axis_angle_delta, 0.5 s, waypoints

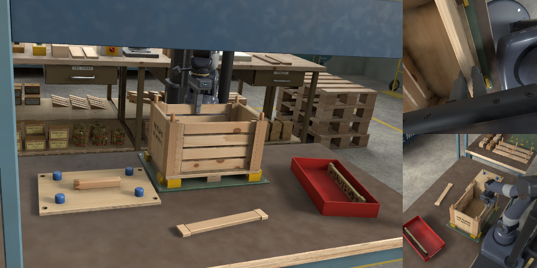R 255 -94 188, 0 0 -100, -100 0 0, 11. Base. Camera 1649 -642 635, -87 36 -34, 35 93 10

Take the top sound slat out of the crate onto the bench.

position: 0.1 -0.6 7.9; gripper: 0.0
base: 0.0 0.0 0.0
